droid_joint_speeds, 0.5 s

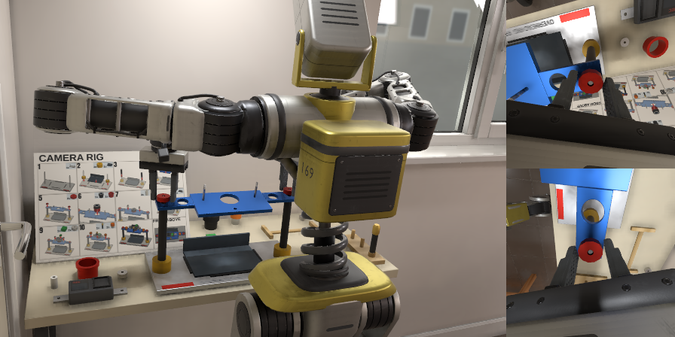R joints 101 31 -109 122 -89 73 -19, 336 -84 226, 0 0 -100, 95 31 0, 39. L joints 95 71 -104 128 -94 81 32, 336 265 225, 0 -1 -100, 43 90 -1, 39. Torso joints 478. Base. Camera -772 477 668, 88 -36 -30, -35 -93 8

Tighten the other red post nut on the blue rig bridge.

[-0.01, 0.01, 0.02, -0.01, 0.01, 0.01, -1.95, 0.65, 0.00, -0.01, 0.01, -0.01, 0.01, 0.01, 2.03, 0.65, 0.000, 0.000, 0.000, 0.000]
